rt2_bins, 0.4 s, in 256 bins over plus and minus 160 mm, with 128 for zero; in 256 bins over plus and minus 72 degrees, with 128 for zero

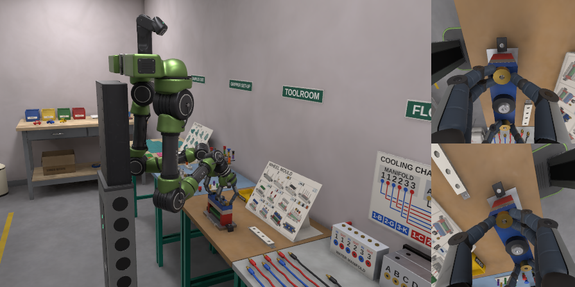R 403 -76 989, 1 1 -100, -96 29 0, 22, tips 0 -20 145, 12 18 146, -12 19 147. L 405 80 987, 0 0 -100, 99 -14 0, 21, tips 0 19 144, 12 -20 146, -12 -17 146. Base. Camera -322 -1433 1660, 42 87 -24, 90 -43 2

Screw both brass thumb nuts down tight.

0 128 128 128 128 128 128 168 128 117 128 128 139 128 128 139 128 128 128 128 128 128 128 168 128 140 129 128 118 128 128 115 128 128 128 128
